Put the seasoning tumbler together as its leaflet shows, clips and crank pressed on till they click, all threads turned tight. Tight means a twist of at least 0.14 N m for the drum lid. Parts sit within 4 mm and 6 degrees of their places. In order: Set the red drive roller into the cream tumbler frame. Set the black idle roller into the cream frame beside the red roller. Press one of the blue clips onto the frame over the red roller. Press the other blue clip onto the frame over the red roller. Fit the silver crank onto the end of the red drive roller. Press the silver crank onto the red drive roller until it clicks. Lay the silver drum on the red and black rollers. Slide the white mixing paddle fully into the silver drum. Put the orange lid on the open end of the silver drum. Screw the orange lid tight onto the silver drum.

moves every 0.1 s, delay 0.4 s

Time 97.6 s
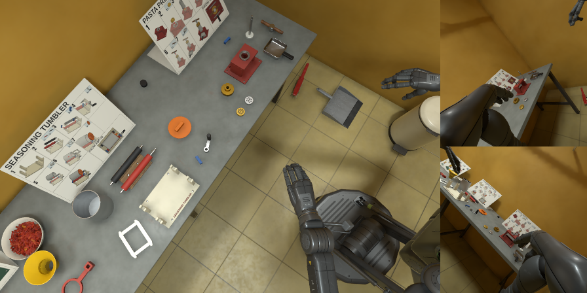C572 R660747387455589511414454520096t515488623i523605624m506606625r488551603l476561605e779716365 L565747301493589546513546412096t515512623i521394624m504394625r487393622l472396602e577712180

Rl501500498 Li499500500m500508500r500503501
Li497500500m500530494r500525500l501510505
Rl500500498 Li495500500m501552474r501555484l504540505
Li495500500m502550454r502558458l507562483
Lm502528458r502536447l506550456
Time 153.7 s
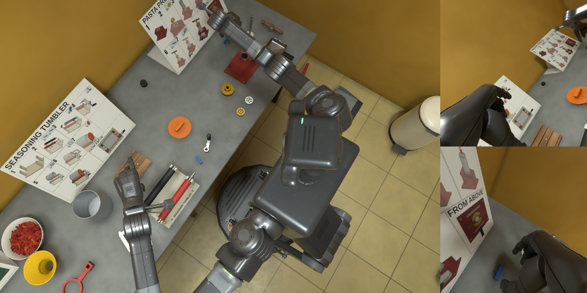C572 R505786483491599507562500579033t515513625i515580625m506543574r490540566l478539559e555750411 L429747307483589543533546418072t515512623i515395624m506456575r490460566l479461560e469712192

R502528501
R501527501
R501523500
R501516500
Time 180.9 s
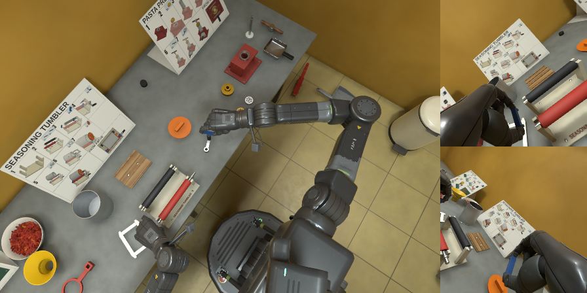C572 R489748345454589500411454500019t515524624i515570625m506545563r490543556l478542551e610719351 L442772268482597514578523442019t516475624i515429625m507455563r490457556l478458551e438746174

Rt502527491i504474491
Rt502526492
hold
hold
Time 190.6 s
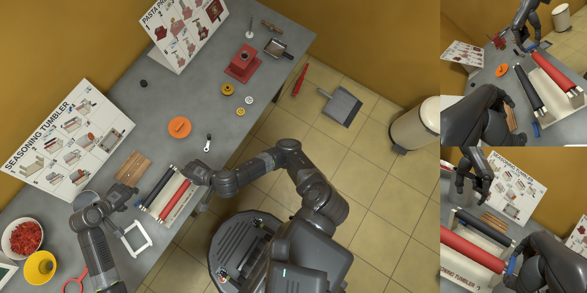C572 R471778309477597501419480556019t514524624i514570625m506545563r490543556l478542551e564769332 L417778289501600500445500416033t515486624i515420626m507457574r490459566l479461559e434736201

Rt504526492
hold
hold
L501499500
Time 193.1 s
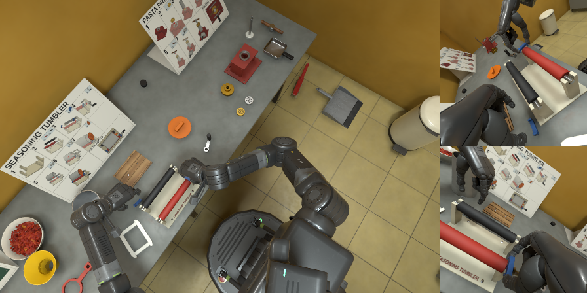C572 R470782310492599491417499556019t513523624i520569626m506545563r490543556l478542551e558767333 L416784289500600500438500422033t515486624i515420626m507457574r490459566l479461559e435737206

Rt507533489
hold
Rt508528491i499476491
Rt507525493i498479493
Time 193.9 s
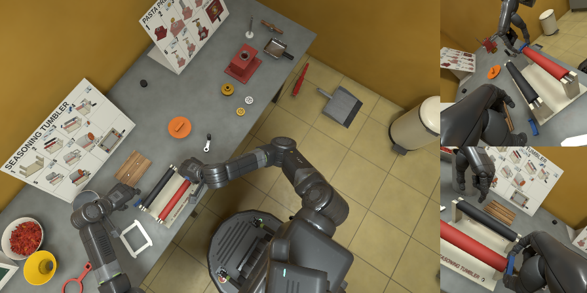C572 R470782310494599490417500556019t515523624i519569625m506545563r490543556l478542551e558767333 L416784289500600500438500422033t515486624i515420626m507457574r490459566l479461559e435737206

Rt499517496
Rt499516496
hold
hold
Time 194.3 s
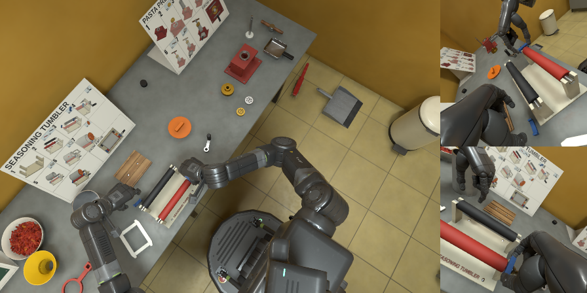C572 R470782310493599490417500556019t519523624i514570625m506545563r490543556l478542551e558767333 L416784289500600500438500422033t515486624i515420626m507457574r490459566l479461559e435737205

Rt501526492i505474492m500500501r500500501l501499501
Rt503541483i508460483
R501498499t504545479i508456478l500500501
R500497499
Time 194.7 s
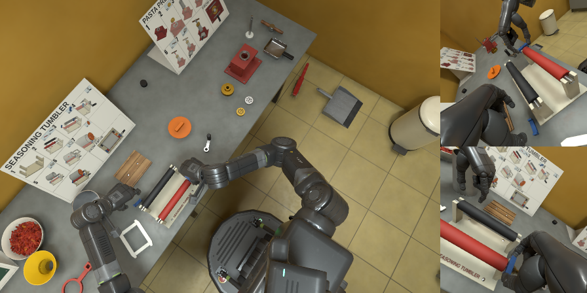C572 R470782310493599490417500556019t518523624i514571625m506545563r490543556l478542551e558767333 L416784289500600500438500422033t515486624i515420626m507457574r490459566l479461559e435737205

Rm500500499r500501499l500501500
R500497500t504544479
Rt503544479
hold
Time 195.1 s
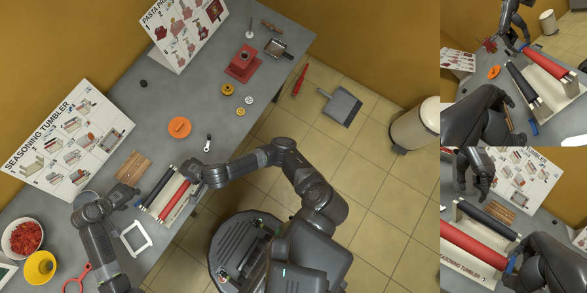C572 R470782310493599490417500556018t517524624i514570625m506545564r490543557l478541552e558767333 L416784289500600500438500422033t515486624i515420626m507457574r490459566l479461559e435737205

hold
R501500500500499500500t504546477i509454475l500500499
R501501500500498500500t504547476i509453474
R501503500500497500500
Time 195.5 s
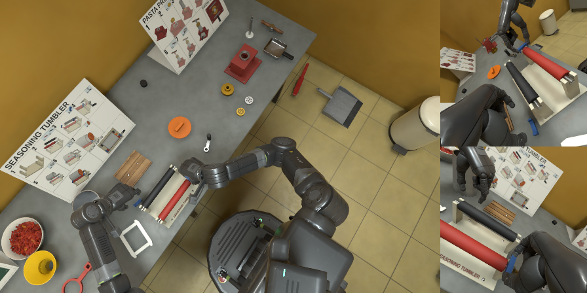C572 R470781310493599490417500556018t517525624i515571625m506545563r490543556l478542551e558767333 L416784289500600500438500422033t515486624i515420626m507457574r490459566l479461559e435737205

R501505501500497500500i509452474
R500506501
R500508501
R500510500
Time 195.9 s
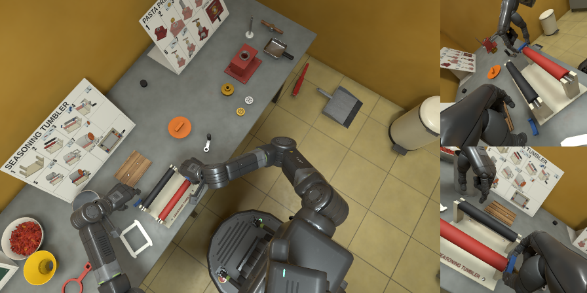C572 R470782310494599490417500555017t516526624i515571625m506545563r490543556l478542551e558767334 L416784289500600500438500422033t515486624i515420626m507457574r490459566l479461559e435737205

R501512501
R500513501
R500514501t506547475i508453476
hold
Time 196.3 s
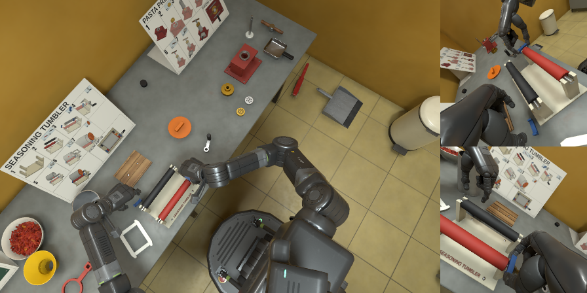C572 R470783310493599489415500553017t515525624i515571624m506545563r490543556l478542551e559767334 L416784289500600500438500422033t515486624i515420626m507457574r490459566l479461559e436737206

hold
hold
R499510501
R499508501
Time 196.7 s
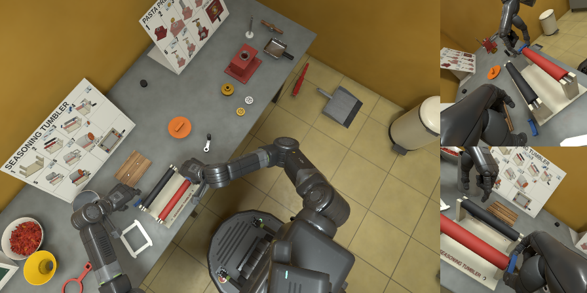C572 R470783310493599490415499553017t515526624i515571624m506545563r490543556l478542551e560767334 L417783289500600500438500422033t515486624i515420626m507457574r490459566l479461559e436737206

R499504501
R499500501
R499498501
R499496501
hold
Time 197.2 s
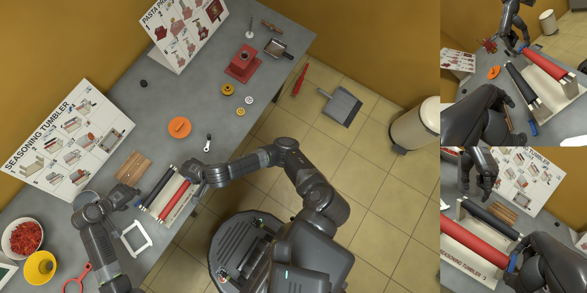C572 R470783310493599490415499553017t516526624i515572624m506545563r490543556l478542551e560767334 L417783289500600500438500422033t515486624i515420626m507457574r490459566l479461559e436737206

hold
hold
Rt502526491i503474492 L500505500500501500500
Rt500499500i500499500 L500512500500502501500
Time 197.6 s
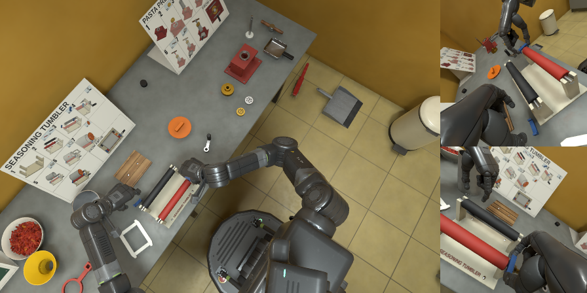C572 R470783310494599489415501553017t516526624i515572624m506545563r490543556l478542551e559767334 L416784289500600500438500422033t515486624i515420626m507457574r490459566l479461559e435737206

R500498501i500501500 L499522500501503501500
R500499500t500500499i501502500 L499529499501503502500
Rt500501499i500503500 L499533499502503501500
Rt500500499i500503500 L499533500501503501500
R501496500t500492500i500507501m500499504r500498504l501498503 L499527500501502501500
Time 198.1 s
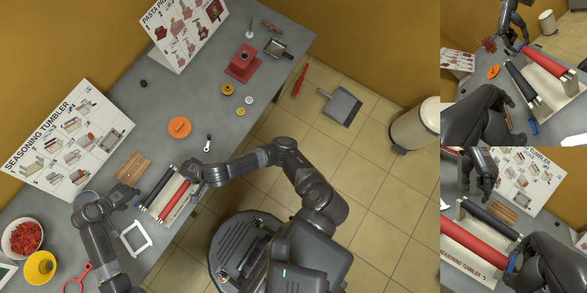C572 R470783310494599489415501553019t515524624i515571624m506545563r490543556l478542551e559767334 L416786289500600500437500423033t515486624i515420626m507457574r490459566l479461559e436738206

R501492500t500491500m500498507r500499503l500499503 L500520500
R502484500t500494501i500503501m500498507r500498507l501498505 L501511499
R503476501501499501500t500499500i500499500m500500506r500499504l500499503 L500506499
R507466509502496503500m500501505r500500504
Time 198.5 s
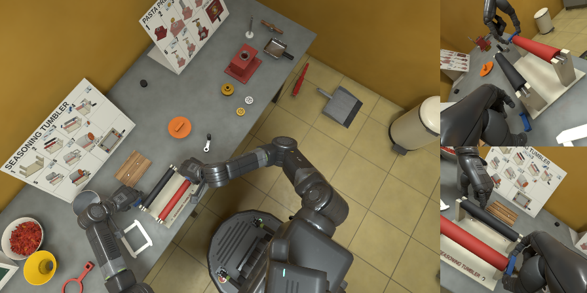C572 R470783310494599490415500553023t516521624i515574624m506545563r490543556l478542551e559767334 L415796290499600502434500425033t515486624i515420626m507457574r490459566l479461559e439742209

R513461518504492506500t500502500r500500502l500500502
R521460530507487511500r500500502 L501500500
R527462540509482515500r500500502
R533466548510479517500r500500502l500500502 Li499500500
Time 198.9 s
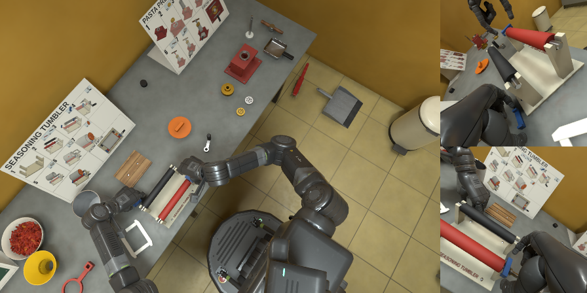C572 R470777311493599490415500553033t515514624i515580625m506542571r490541562l478540556e557766335 L415804290498600502433500426033t515486624i515420626m507457574r490459566l479461559e440744211

R535467552510478518500r500499501
R533470548510480517500l501500501e590442509
R528473542509482515500l501499501e574437503
R520479530507486512500e551445500
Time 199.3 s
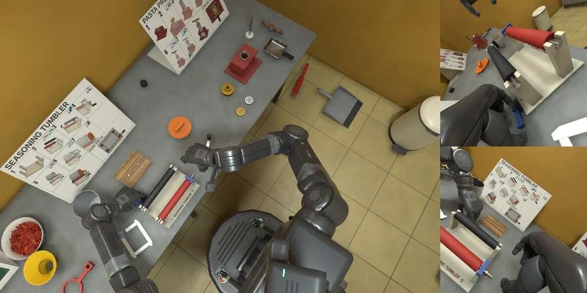C572 R476763321482598496409485538031t516515624i515579625m506543574r490541565l478540557e570758344 L415804290498600502433500426033t515487624i515420626m507457574r490459566l479461559e440744211

R512486520505491509500e531461498
R505493509e514479499
hold
Li501499499
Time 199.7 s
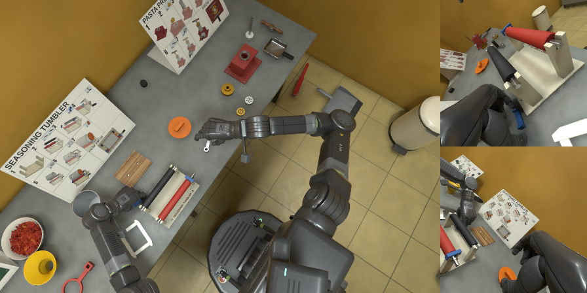C572 R488751341461592500408461510031t516515624i515579625m506543574r490540566l479539559e603738349 L415804290498600502433500426034t515487624i515420626m507457574r490459566l479461559e440744211

hold
hold
Li500500501
hold
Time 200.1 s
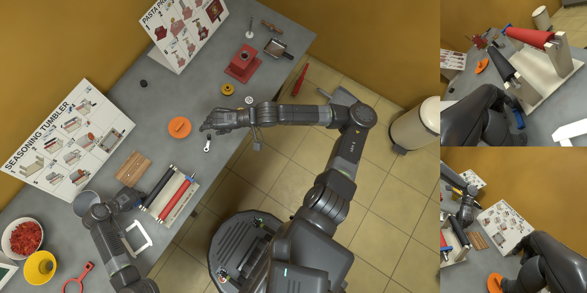C572 R490748346454589501411454500031t516515624i515579625m506543574r490540566l479539560e611727349 L415804290498600502433500426034t515487624i515420626m507457574r490459566l479461559e440744211

R500498498 Lt499499500
hold
hold
R500499498 Lt500501500
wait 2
Lt500494500i499505500
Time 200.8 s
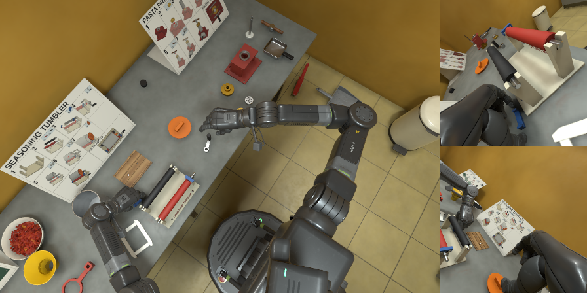C572 R490748346454589500411454501031t516515624i515579625m506543574r490540566l479539560e611727349 L415804290498600502433500426034t515487624i515419626m507457574r490459566l479461559e440744211

Lt500489500i499511500
Lt500488500i500512500
Lt501494499i501507499r500500499
Lt502484496i503517495m500500498r500500497l500499498
Lt502474492i504527491m500500497l501500497
Lt503472491i504527491m500500497r500500497l501499497
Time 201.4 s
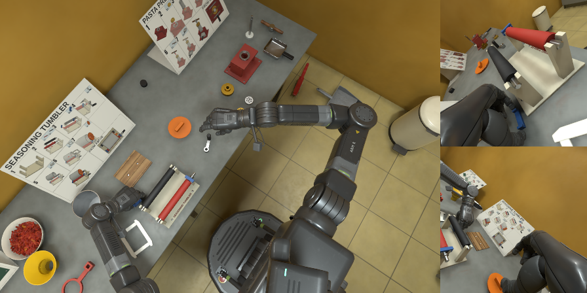C572 R490748346454589500411454501031t516515624i515579625m506543574r490540566l479539560e611727349 L415804290498600502433500426024t515480625i514426626m507457574r490459566l479461559e440744211

Lm500500497r500500497l501499498
Lm500500497r500500497l500500498
Lm500500497r500500497l500500498
Lm500500497r500500497l500500498
